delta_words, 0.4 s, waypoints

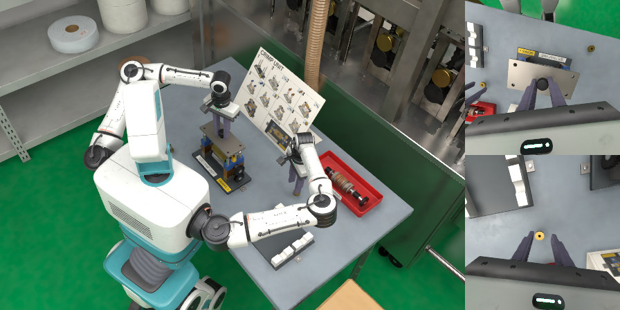R 249 1362 974, -1 100 0, -31 0 95, 46. L -35 1214 1108, 0 100 0, -84 0 54, 29. Base. Camera 1422, 0 77 64, 100 0 0

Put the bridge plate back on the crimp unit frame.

R right 12 down 8 near 3 ccw 3 L up 2 close 10 B500500500
